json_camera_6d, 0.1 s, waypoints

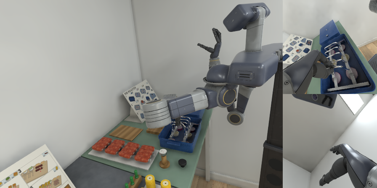R 404 -351 1035, -63 -76 16, 57 -60 -57, 96, tips 15 -12 123, 21 106 124, 4 106 125, -13 107 122, -28 104 102. L 227 186 1045, 14 94 33, -28 35 -89, 0, tips 15 -41 124, 23 -49 125, 6 -49 125, -10 -42 57, -22 -42 52. Base. Camera 694, -13 -94 -33
{"right": {"position": [0.404, -0.351, 1.035], "rotation": [-0.526, 0.269, -0.807, 0.567, -0.596, -0.569], "gripper": 0.096, "thumb": [0.015, -0.012, 0.123], "index": [0.021, 0.106, 0.124], "middle": [0.004, 0.106, 0.125], "ring": [-0.013, 0.107, 0.122], "little": [-0.028, 0.104, 0.102]}, "left": {"position": [0.227, 0.186, 1.045], "rotation": [0.951, -0.032, -0.306, -0.276, 0.353, -0.894], "gripper": 0.000, "thumb": [0.015, -0.041, 0.124], "index": [0.023, -0.049, 0.125], "middle": [0.006, -0.049, 0.125], "ring": [-0.010, -0.042, 0.057], "little": [-0.022, -0.042, 0.052]}, "base": [0.000, 0.000, 0.000]}

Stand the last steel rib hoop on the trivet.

{"right": {"position": [0.404, -0.351, 1.036], "rotation": [-0.520, 0.270, -0.810, 0.567, -0.601, -0.564], "gripper": 0.096, "thumb": [0.015, -0.012, 0.123], "index": [0.021, 0.106, 0.124], "middle": [0.004, 0.106, 0.125], "ring": [-0.013, 0.107, 0.122], "little": [-0.028, 0.104, 0.102]}, "left": {"position": [0.221, 0.172, 1.005], "rotation": [0.974, -0.068, -0.215, -0.179, 0.349, -0.920], "gripper": 0.000, "thumb": [0.016, -0.050, 0.121], "index": [0.023, -0.046, 0.124], "middle": [0.006, -0.045, 0.123], "ring": [-0.011, -0.044, 0.056], "little": [-0.021, -0.041, 0.052]}, "base": [0.000, 0.000, 0.000]}
